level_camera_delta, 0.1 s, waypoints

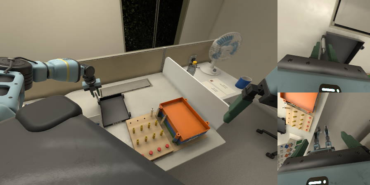R 252 204 101, 0 100 0, 84 0 -53, 110. L -311 555 550, 0 100 0, 94 0 35, 26. Base. Head 32 44. Camera 660, 0 70 72, 100 0 0

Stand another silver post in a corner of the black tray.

R500501500500500500500 L503454498499500499503 B500500500 E498500
